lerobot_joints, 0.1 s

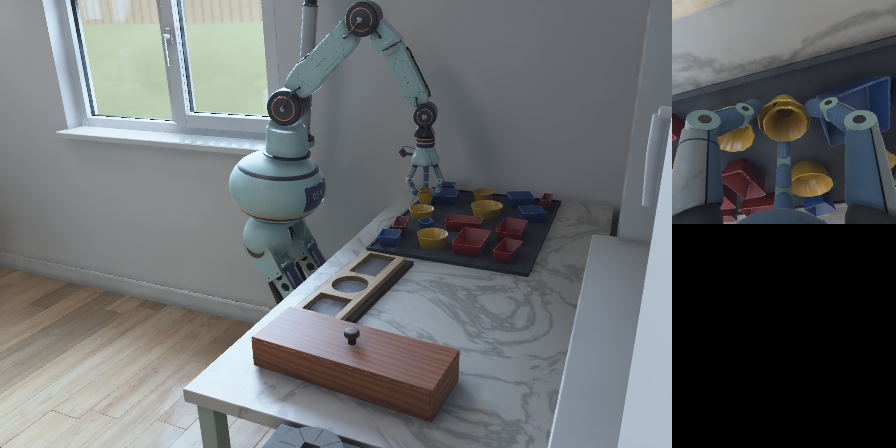R joints -10 32 114 -2 26 -33, 427 79 73, 1 1 -100, 71 70 1, 54, tips 0 -35 146, 30 17 146, -31 17 146. Torso joints 282. Base. Camera 994 -1750 700, -41 84 -36, 90 43 -4
{"j1.pos": -9.9, "j2.pos": 31.5, "j3.pos": 114.2, "j4.pos": -2.4, "j5.pos": 26.4, "j6.pos": -32.7, "grip.pos": 38, "thumb_x.pos": 0.0, "thumb_y.pos": -35.0, "thumb_z.pos": 146.2, "index_x.pos": 30.3, "index_y.pos": 17.0, "index_z.pos": 146.1, "middle_x.pos": -30.6, "middle_y.pos": 17.3, "middle_z.pos": 146.2, "t1.pos": 281.6, "forward.pos": 0.0, "left.pos": 0.0, "turn_left.pos": 0.0}

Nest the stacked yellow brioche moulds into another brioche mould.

{"j1.pos": -11.5, "j2.pos": 30.3, "j3.pos": 110.1, "j4.pos": -2.5, "j5.pos": 31.7, "j6.pos": -29.1, "grip.pos": 27, "thumb_x.pos": 0.0, "thumb_y.pos": -25.2, "thumb_z.pos": 143.5, "index_x.pos": 18.2, "index_y.pos": 10.1, "index_z.pos": 142.1, "middle_x.pos": -17.5, "middle_y.pos": 9.8, "middle_z.pos": 142.0, "t1.pos": 281.6, "forward.pos": 0.0, "left.pos": 0.0, "turn_left.pos": 0.0}
